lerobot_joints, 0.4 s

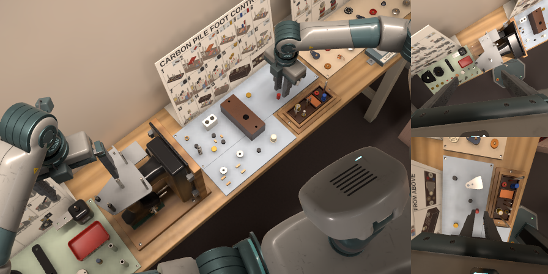R joints 86 33 -91 101 -94 88 -42, 603 -142 58, -1 -1 -100, -94 -34 1, 25. L joints 163 73 -123 117 -55 115 -134, 362 452 400, 0 0 -100, 0 -100 0, 128. Torso joints 616. Base. Camera -54 238 1260, 44 -7 -90, -33 -94 -9
{"right_j1.pos": 86.0, "right_j2.pos": 32.6, "right_j3.pos": -91.2, "right_j4.pos": 100.8, "right_j5.pos": -93.7, "right_j6.pos": 87.7, "right_j7.pos": -41.7, "right_grip.pos": 19, "left_j1.pos": 163.0, "left_j2.pos": 73.5, "left_j3.pos": -122.6, "left_j4.pos": 116.7, "left_j5.pos": -55.0, "left_j6.pos": 115.2, "left_j7.pos": -134.5, "left_grip.pos": 100, "t1.pos": 616.2, "forward.pos": 0.0, "left.pos": 0.0, "turn_left.pos": 0.0}

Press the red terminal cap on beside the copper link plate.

{"right_j1.pos": 85.2, "right_j2.pos": 31.3, "right_j3.pos": -91.5, "right_j4.pos": 99.6, "right_j5.pos": -94.7, "right_j6.pos": 86.7, "right_j7.pos": -41.6, "right_grip.pos": 19, "left_j1.pos": 163.0, "left_j2.pos": 73.5, "left_j3.pos": -122.6, "left_j4.pos": 116.7, "left_j5.pos": -55.0, "left_j6.pos": 115.2, "left_j7.pos": -134.5, "left_grip.pos": 100, "t1.pos": 616.2, "forward.pos": -0.1, "left.pos": 0.0, "turn_left.pos": 0.0}
